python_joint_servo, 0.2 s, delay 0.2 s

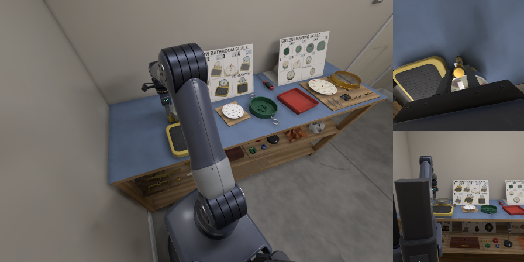R joints 5 45 67 -1 68 97, 593 -50 106, -1 -1 -100, 98 -21 -1, 33. Torso joints 476. Base. Camera 6 115 675, 53 -31 -79, -51 -86 0
arm.servo_j([0.091, 0.794, 1.174, -0.010, 1.186, 1.691])
arm.gripper.move(0.033)
torso.move(0.476)
base.move(0.000, 0.000, 0.000)

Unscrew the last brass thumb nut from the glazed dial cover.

arm.servo_j([0.092, 0.794, 1.172, -0.009, 1.189, 1.689])
arm.gripper.move(0.019)
